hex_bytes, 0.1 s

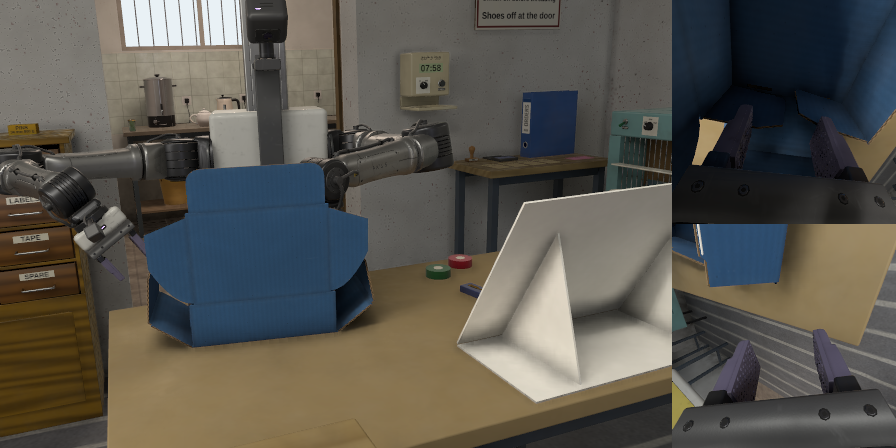R -404 334 1086, 55 83 10, -70 52 -49, 56. L -30 346 1022, 0 100 -2, -18 2 98, 60. Base. Camera 431, -1 24 97, 100 3 0

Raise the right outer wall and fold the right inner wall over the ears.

92887483F89A8178EE68B8008008008008008005B2800800800
